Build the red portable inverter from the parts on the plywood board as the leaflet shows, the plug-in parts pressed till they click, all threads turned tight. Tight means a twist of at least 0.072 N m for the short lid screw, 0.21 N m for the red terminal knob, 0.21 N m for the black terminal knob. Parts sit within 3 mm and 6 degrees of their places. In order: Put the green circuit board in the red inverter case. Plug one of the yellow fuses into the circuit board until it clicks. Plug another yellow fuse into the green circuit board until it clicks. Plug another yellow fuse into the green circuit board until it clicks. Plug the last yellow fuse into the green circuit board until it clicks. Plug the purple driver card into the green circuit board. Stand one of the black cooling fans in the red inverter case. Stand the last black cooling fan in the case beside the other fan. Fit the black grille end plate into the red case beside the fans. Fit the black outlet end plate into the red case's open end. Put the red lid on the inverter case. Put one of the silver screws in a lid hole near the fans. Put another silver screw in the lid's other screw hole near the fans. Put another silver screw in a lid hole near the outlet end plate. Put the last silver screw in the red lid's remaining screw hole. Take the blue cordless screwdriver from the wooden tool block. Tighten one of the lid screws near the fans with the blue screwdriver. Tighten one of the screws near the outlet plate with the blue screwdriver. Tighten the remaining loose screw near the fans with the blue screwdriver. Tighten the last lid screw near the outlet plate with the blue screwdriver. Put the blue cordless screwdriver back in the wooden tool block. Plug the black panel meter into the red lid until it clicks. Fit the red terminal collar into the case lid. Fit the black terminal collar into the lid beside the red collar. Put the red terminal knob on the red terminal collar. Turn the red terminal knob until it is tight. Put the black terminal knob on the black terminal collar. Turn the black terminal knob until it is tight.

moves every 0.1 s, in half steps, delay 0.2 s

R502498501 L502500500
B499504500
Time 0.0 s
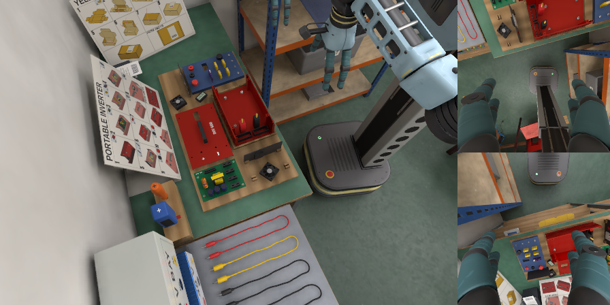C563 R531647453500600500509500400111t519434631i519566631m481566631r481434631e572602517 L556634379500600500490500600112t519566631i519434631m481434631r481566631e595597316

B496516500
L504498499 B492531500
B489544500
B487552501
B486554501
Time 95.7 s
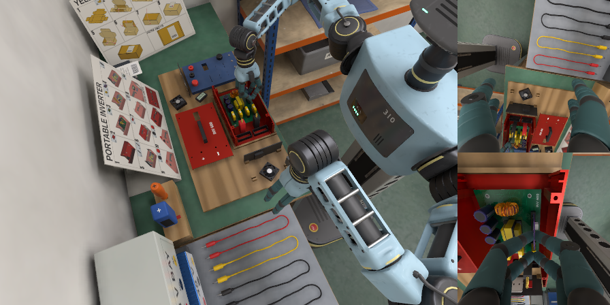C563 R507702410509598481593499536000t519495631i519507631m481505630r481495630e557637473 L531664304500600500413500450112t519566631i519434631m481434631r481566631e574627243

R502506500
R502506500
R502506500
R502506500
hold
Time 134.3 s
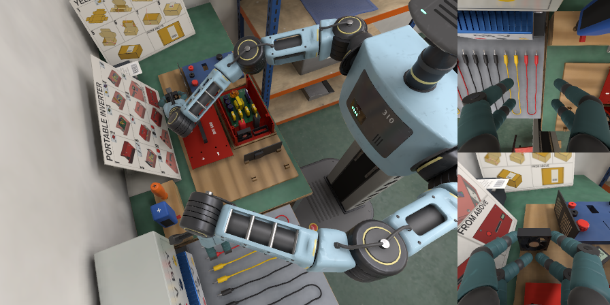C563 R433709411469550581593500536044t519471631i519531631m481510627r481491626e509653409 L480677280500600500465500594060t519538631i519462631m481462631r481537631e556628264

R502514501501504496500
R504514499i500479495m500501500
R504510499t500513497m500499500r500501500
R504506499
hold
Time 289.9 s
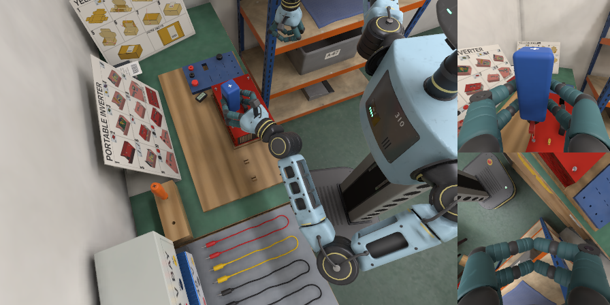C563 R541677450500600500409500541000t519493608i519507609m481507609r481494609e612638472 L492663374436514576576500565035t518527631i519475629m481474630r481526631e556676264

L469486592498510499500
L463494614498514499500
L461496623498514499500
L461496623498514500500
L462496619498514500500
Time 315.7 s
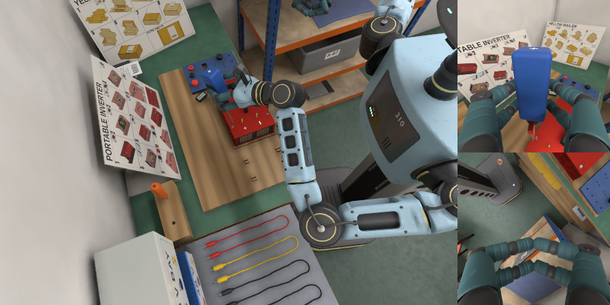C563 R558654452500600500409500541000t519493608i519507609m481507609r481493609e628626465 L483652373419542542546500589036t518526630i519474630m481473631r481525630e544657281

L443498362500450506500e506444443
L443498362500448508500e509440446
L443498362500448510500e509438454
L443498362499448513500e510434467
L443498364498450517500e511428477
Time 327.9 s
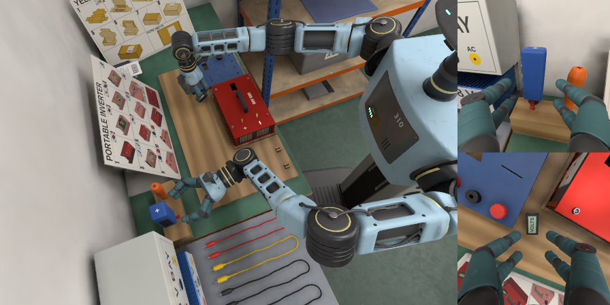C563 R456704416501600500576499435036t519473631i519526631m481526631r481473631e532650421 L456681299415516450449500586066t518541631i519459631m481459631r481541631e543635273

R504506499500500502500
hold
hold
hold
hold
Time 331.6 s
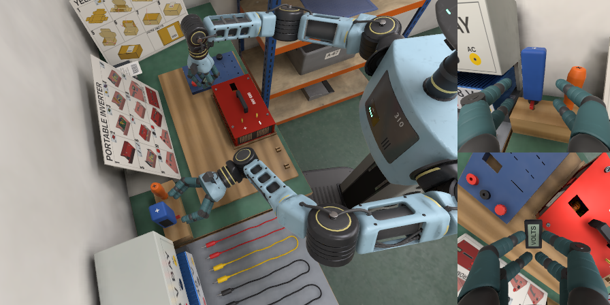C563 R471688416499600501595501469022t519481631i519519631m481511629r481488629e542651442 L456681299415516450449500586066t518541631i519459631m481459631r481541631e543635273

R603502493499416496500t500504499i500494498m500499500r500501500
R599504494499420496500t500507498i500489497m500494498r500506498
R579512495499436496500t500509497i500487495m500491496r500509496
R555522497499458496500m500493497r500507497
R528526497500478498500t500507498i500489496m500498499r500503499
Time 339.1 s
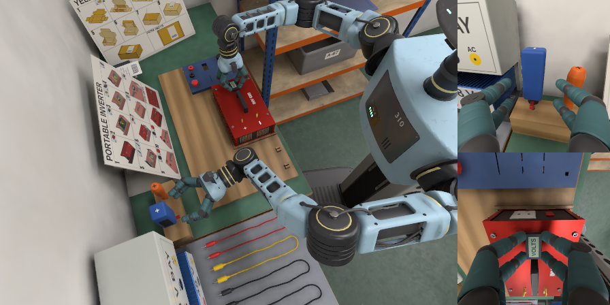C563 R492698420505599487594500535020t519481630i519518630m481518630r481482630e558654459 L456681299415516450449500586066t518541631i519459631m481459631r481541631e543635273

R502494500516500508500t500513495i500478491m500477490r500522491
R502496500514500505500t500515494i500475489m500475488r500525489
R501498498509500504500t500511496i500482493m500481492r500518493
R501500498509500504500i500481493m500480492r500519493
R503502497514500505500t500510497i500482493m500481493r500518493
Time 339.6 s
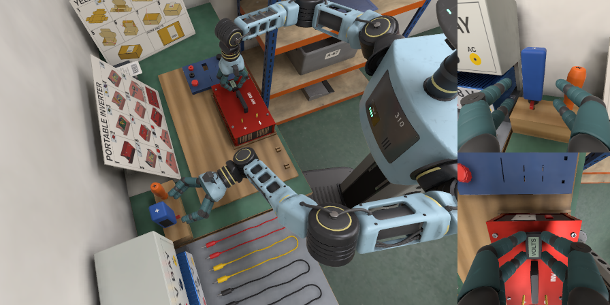C563 R492697420501600498594500535020t519482630i519518630m481518630r481482630e558654459 L456681299415516449449500586066t518541631i519459631m481459631r481541631e543635273

R503504495512500505500t500512496i500479491m500479491r500521491
R503504497t500514495i500476490m500476490r500524490
R501504498t500512496i500479491m500479491r500521491
Rt500514495i500476489m500476489r500523490
Rt500512496i500479491m500479491r500521491
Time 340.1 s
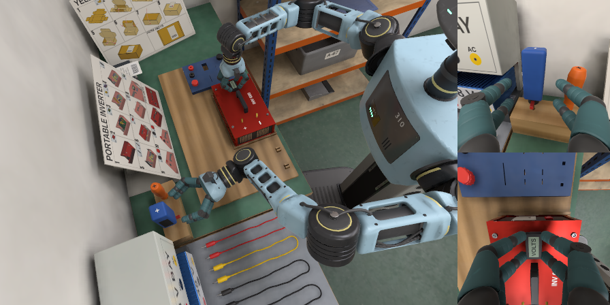C563 R492698420498600505594500535020t519482630i519518630m481518630r481482630e557654458 L456681299415516450449500586066t518541631i519459631m481459631r481541631e543635273

Rt500514495i500476490m500476489r500523490
Rt500516494i500474488m500473488r500526488
Rt500512496i500480492m500479492r500520492
Rt500504499i500493498m500493498r500507498
Rt500499500i500501500m500501500r500499500
Rt500497500i500503500m500503500r500497500
Rt500496500i500504500m500504500r500496500
hold
R504498499
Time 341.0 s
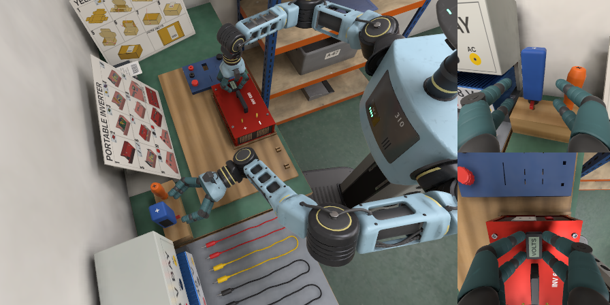C563 R492698420498600505594500535025t519480630i519521631m481521631r481480630e557654458 L456681299415516450449500586066t518541631i519459631m481459631r481541631e543635273

Rt500498500i500502500m500502500r500497500
R504496499i500502500m500502500
R504486499495500497500t500498501i500502500m500502500r500497501
R506478500491500496500t500498501i500502500m500502500
R520476505491500496500
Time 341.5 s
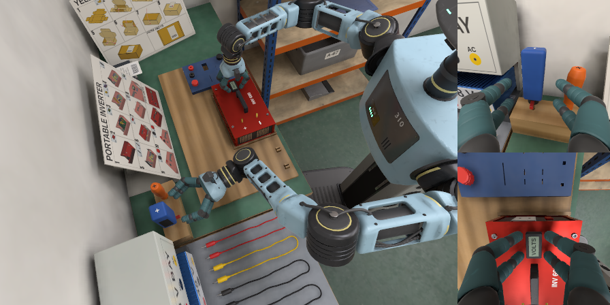C563 R492698420498600505594500535032t519476630i519524631m481524631r481476630e558654458 L456681299415516450449500586066t518541631i519459631m481459631r481541631e543635273

R533482510
R538492511498500499500
R533500508
R520508505
R508512500
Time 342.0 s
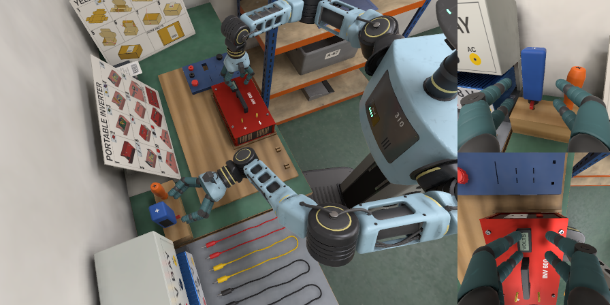C563 R498695422500600500594500535035t519474631i519526631m481526631r481474631e562652462 L456681299415516450449500586066t518541631i519459631m481459631r481541631e543635273

R502512500
R501512498
R504514499
R504520499r500499500
R502524500t500499500
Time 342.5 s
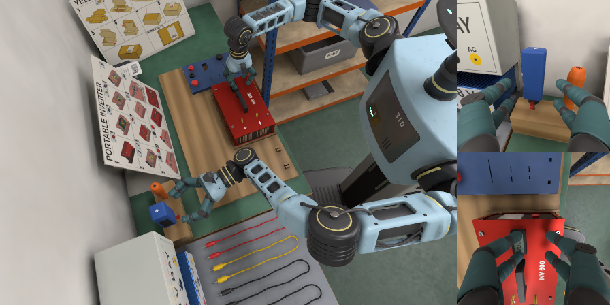C563 R498697422499600500594501535034t519475631i519526631m481526631r481475631e563652462 L456681299415516450449500586066t518541631i519459631m481459631r481541631e543635273

R502526500t500499501
R502524500t500498501
R504524499r500498502
Rt500497502r500497502
hold
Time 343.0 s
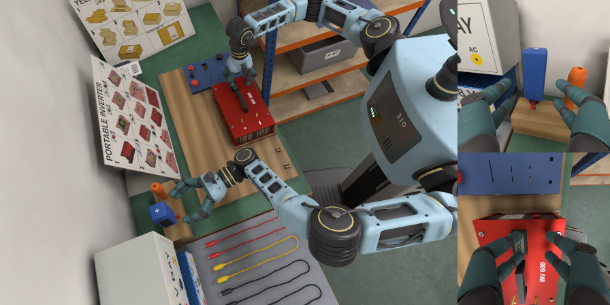C563 R498697422497600499594503535034t519476630i519526631m481526631r481475630e564652463 L457681299415516450449500586066t518541631i519459631m481459631r481541631e543636273

Rt500496502
R502522500r500497502 L502500500
R502510500r500496502 L521498493505498488500
R502496500t500496502 L544496485515498476500
R502478500t499495502r500496502 L578490472527498458500
R502458500t500498501m500499500r500499501 L606486463535500444500e549446393
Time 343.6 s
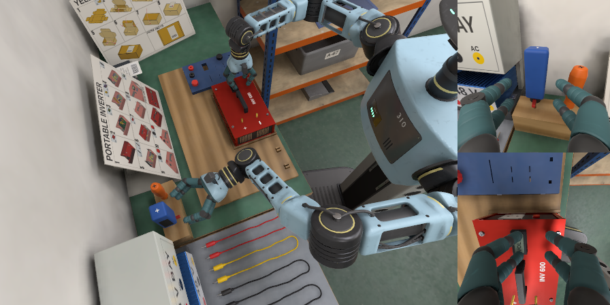C563 R499697422498600499594502535034t519475631i519526631m481526631r481475631e564652463 L460681298416522449448500586066t518541631i519459631m481459631r481541631e544634270

R503424497t500502500r500502500 L625482456540500436500e564446385
R507402496t500503499i500499500 L634480452541500432500e575456388
R505404497r500502499 L632482452542498430500
R502426500 L630486453542498430500
R500458498 L627488454544498429500
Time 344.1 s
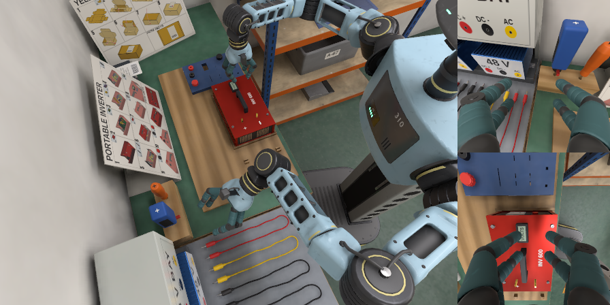C563 R499684422500600500594501535035t518474632i519525631m481525631r481474632e562650462 L482679290433563460449500586066t518541631i519459631m481459631r481541631e553625251

L627488454542500430500
L629488453544500429500
L627488456542500430500
L606490463537500441500
L580492472526500454500
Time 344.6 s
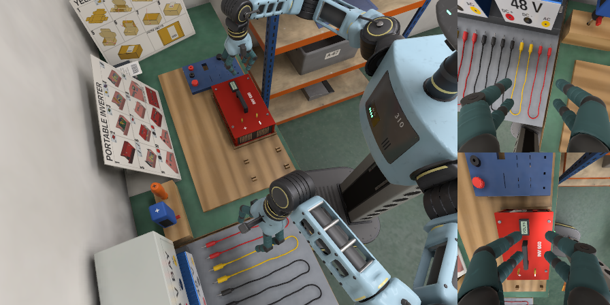C563 R498677422500600500594500535034t518475631i519525631m481525631r481475631e559648461 L510678281474595485449499586066t518541631i519459631m481459631r481541631e571625232

L546496484516500471500
hold
hold
hold
hold
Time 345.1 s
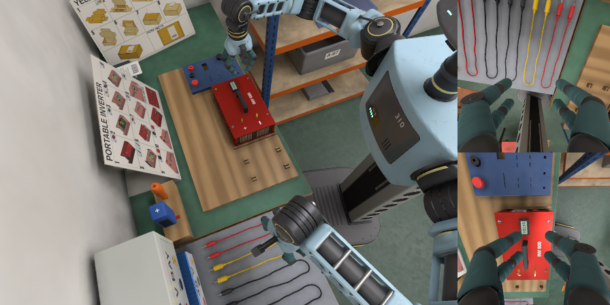C563 R498677422500600500594500535034t518475631i519525631m481525631r481475631e559648461 L523676277499600500449499586066t518541631i519459631m481459631r481541631e580628226

hold
B500500501
B501497510
B503491527
B506485546
B508481559
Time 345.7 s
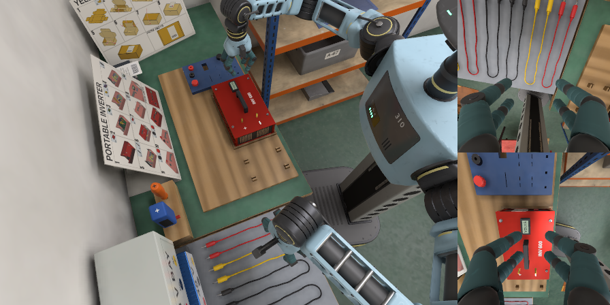C563 R497677420500600500593500537034t518475631i519525631m481525631r481475631e558648460 L524676276500600500447500585066t518541631i519459631m481459631r481541631e581628226

B509480564
B508481562
L504498499 B507484552
B505489536
B502495517
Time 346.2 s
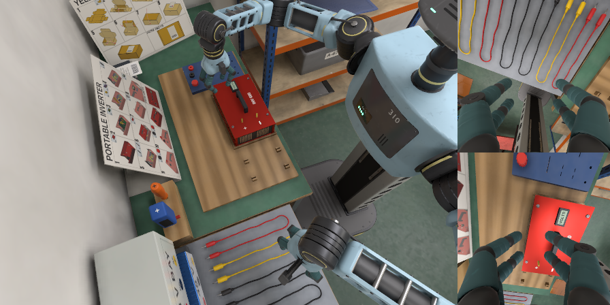C563 R479677402500600500584500555034t518475631i519525631m481525631r481475631e532648454 L535677266500600500431500572066t518541631i519459631m481459631r481541631e600628229

hold
hold
hold
hold
R500500502
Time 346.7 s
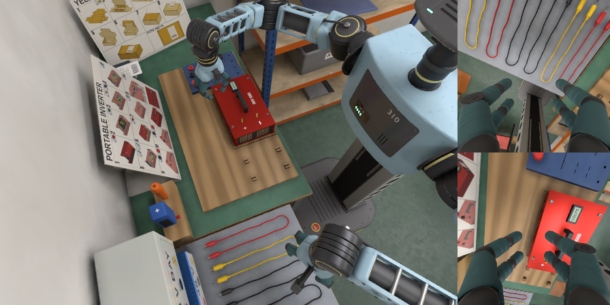C563 R476677397500600500581500559034t518475631i519525631m481525631r481475631e524648451 L539676264500600500428500569066t518541631i519459631m481459631r481541631e607628230

hold
hold
hold
R496506517500486500500
R486516536500470500500
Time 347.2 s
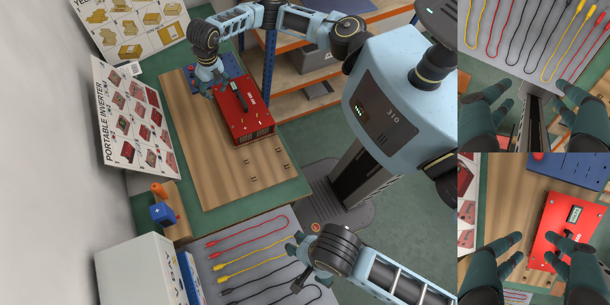C563 R476677397500600500581500559034t518475631i519525631m481525631r481475631e524648451 L538676264500600500428500569066t518541631i519459631m481459631r481541631e607628230

R475528564500448500500
R468536584500432500500
R463542598500420500500
R459542601500416502500
R459544601500416502500
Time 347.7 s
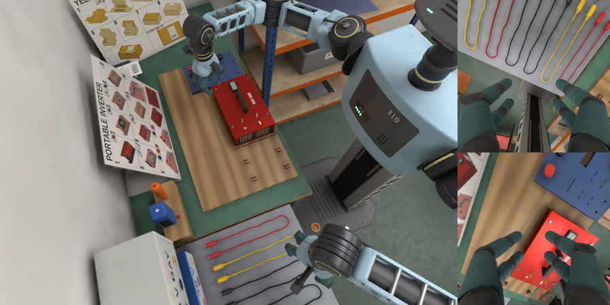C563 R472682408501600500559500581034t518475631i519525631m481525631r481475631e528648455 L538676264500600500428500569066t518541631i519459631m481459631r481541631e607628230

R459542601500416502500
R459544601500416502500
R459542601500416502500
R459544601500416502500
R459544601500416502500
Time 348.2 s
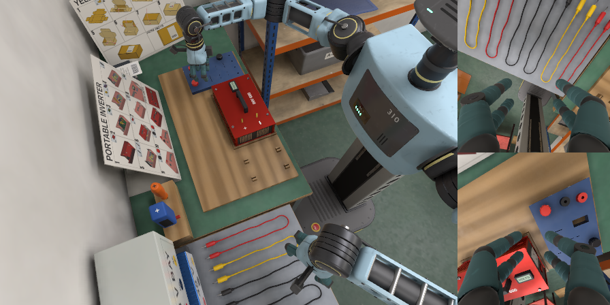C563 R461693432501600499494501600034t518475631i519525631m481525631r481475631e532647459 L538676264500600500428500569066t518541631i519459631m481459631r481541631e607628230

R459544601500416502500
R460542597501418504500
R466536585501428504500
R473528566501442504500
R483518548502458501500
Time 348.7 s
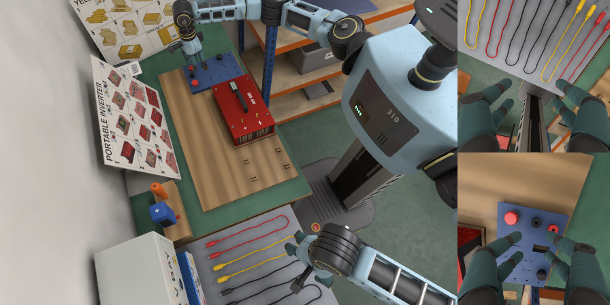C563 R453701452501600499442501581034t518475631i519525631m481525631r481475631e530649457 L538676264500600500428500569066t518541631i519459631m481459631r481541631e607628230

R489510530502472501500
R493506514502484501500
R498502507
hold
hold
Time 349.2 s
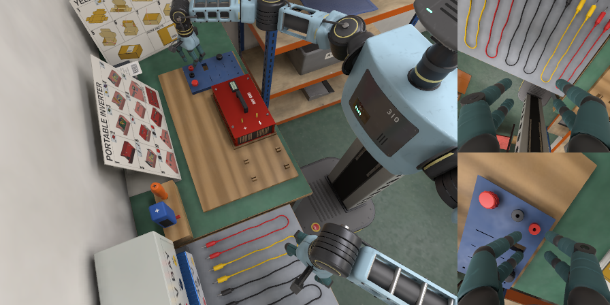C563 R450705461501600499423501564034t518475631i519525631m481525631r481475631e526650452 L538676264500600500428500569066t518541631i519459631m481459631r481541631e607628230

hold
R502514500
R502528500500498502500
R502536500
R502532500
R502522500
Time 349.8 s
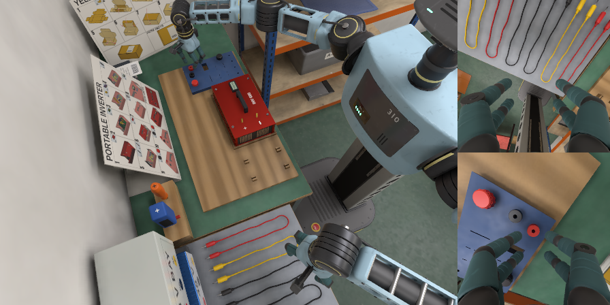C563 R449709461500600500422500563034t518475631i519525631m481525631r481475631e526651452 L538676264500600500428500569066t518541631i519459631m481459631r481541631e607628230

R502512500t500506500i500495500m500495500r500506500
Rt500502500i500499500m500499500r500502500
Rt500506498i500493498m500493498r500508498
Rt500510497i500487496m500486496r500514496
R502496501t500512497i500484495m500483495r500517495
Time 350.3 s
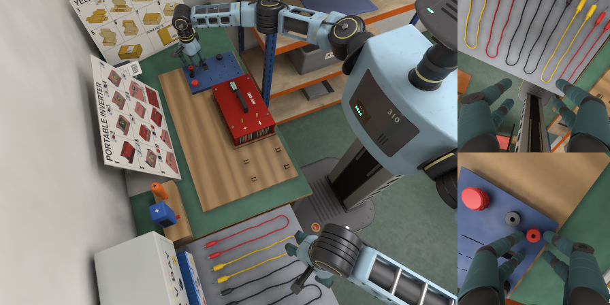C563 R450712461499600500422500563029t518477631i519522631m481523631r481478631e526652452 L538676264500600500428500569066t518541631i519459631m481459631r481541631e607628230

R502472501t500509498i500487496
R504444501t500508498i500488496m500491497r500509497
R504416499t500509497i500487496
R505402495m500496499r500504499
R513398484500504500500
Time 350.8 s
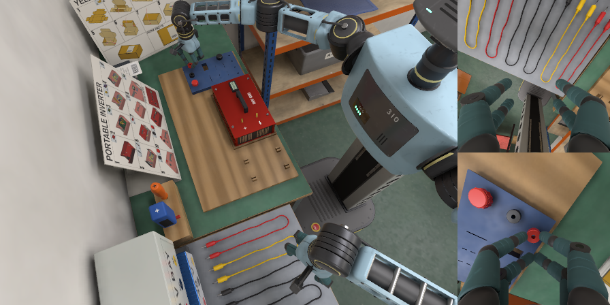C563 R449707461499600500422499563015t518484630i519516629m481507626r481494626e526651452 L538676264500600500428500569066t518541631i519459631m481459631r481541631e607628230

R527404467500508498500i500486495
R550428436500518498500
R572456408500526498500
R587482387500534498500
R596494379500536498500
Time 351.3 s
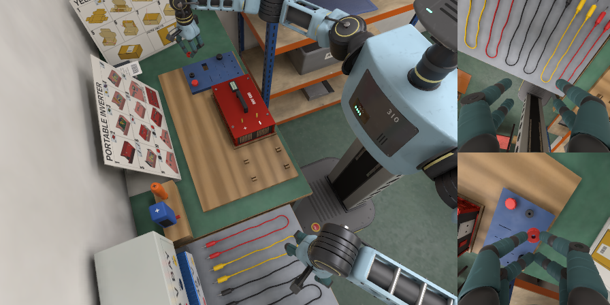C563 R454688454499600500426499568015t518484630i519516630m481507627r481494627e529646456 L538676264500600500428500569066t518541631i519459631m481459631r481541631e607628230

R595500377498536499500
R595500377497534497500
R595500377495534497500
R595500377495536497500
R596500379497536497500
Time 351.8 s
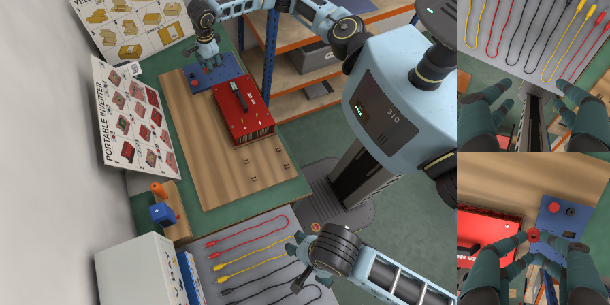C563 R475687426499600501448498585015t518484630i519516630m481507627r481494627e540642465 L538676264500600500428500569066t518541631i519459631m481459631r481541631e607628230

R595500377497536497500
R593500378498534499500
R593500378498534499500e460520471
R593500378498534499500
R590502383497534497500
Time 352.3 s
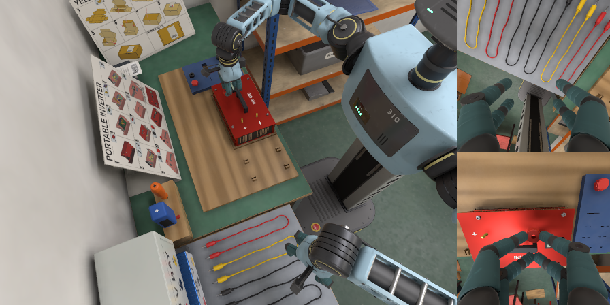C563 R492687403499600501469499595015t518484630i519516630m481507627r481494627e538644464 L538676264500600500428500569066t518541631i519459631m481459631r481541631e607628230

R573512405497528497500
R554524435498520499500
R531528466
R515524486
R505514497
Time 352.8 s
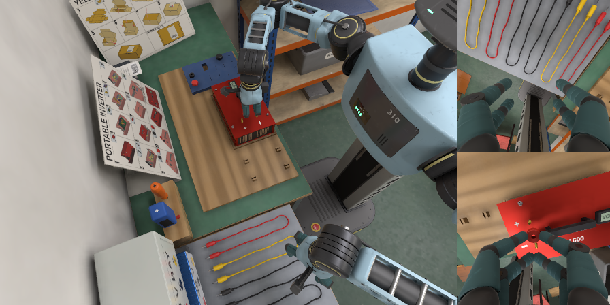C563 R508689382499600501489499599015t518484630i519516630m481507627r481494627e528649455 L538676264500600500428500569066t518541631i519459631m481459631r481541631e607628230

hold
R502502500
hold
hold
hold
hold
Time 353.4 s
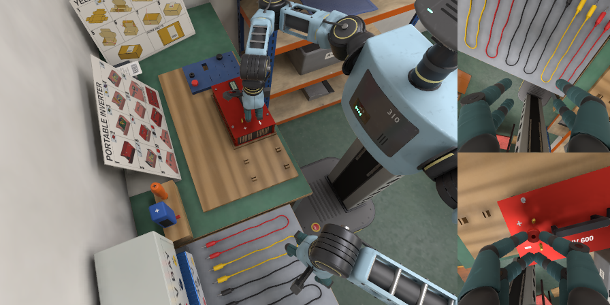C563 R508692381500600500490500600015t518484630i519516630m481507627r481494627e528651454 L538676264500600500428500569066t518541631i519459631m481459631r481541631e607628230

hold
hold
R502500501
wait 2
R490502500500500498500
R480504501
R477506500
R481508499501500498500
R489506499
R496506501
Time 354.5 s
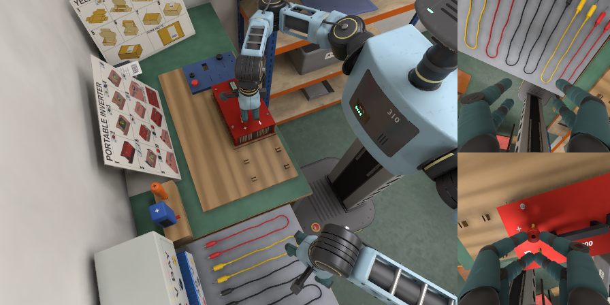C563 R505693381501600500490500599015t518484630i519516630m481507627r481494627e527651454 L538676264500600500428500569066t518541631i519459631m481459631r481541631e607628230

R500506500
R502508501
R502510501
R502510501
R502512501
